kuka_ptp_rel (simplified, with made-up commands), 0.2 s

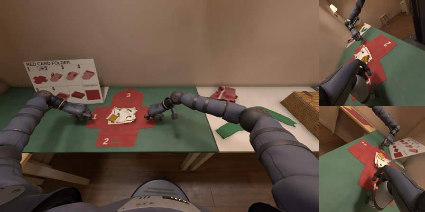R joints 69 21 -88 83 100 -46 -44, 495 64 25, -1 12 -99, -6 99 12, 14, tips 17 27 106, 18 67 107, 6 44 74, -10 40 66, -21 39 60. L joints 32 58 -20 59 102 -97 -99, 468 475 28, 1 -12 -99, -7 99 -12, 12, tips 17 -27 106, 18 -65 107, 6 -43 74, -10 -40 66, -21 -39 59. Torso joints 651. Base. Camera 129 5 580, 66 4 -75, 6 -100 0

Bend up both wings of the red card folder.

R: PTP_REL {A1 0.00, A2 -0.04, A3 0.00, A4 -0.06, A5 0.01, A6 -0.02, A7 -0.01}
R: GRIP(13.9)
L: PTP_REL {A1 0.35, A2 -0.29, A3 -0.07, A4 -0.91, A5 0.00, A6 -0.34, A7 -0.61}
L: GRIP(13.8)
L: SET_thumb({thumb_x 0.2, thumb_y 2.0, thumb_z 1.8})
L: SET_index({index_x 0.3, index_y -4.6, index_z 1.5})
L: SET_middle({middle_x 0.0, middle_y 0.3, middle_z 1.7})
L: SET_ring({ring_x 0.0, ring_y -0.4, ring_z 1.7})
